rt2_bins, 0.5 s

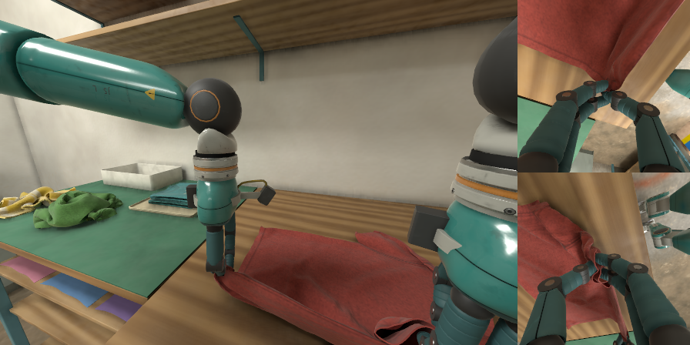R 354 -101 91, 5 0 -100, -94 34 -4, 0, tips 0 -16 142, 12 -5 143, -12 -5 144. L 401 155 77, -1 0 -100, -94 -35 1, 0, tips 0 7 143, 12 0 145, -12 3 143. Base. Head 18 14. Camera 197 28 288, 92 29 -24, 30 -95 0

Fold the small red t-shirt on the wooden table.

0 107 127 100 128 110 128 254 128 128 128 128 128 128 128 128 128 114 127 116 128 128 128 255 128 128 128 128 128 128 128 128 128 128 128 128 128 128
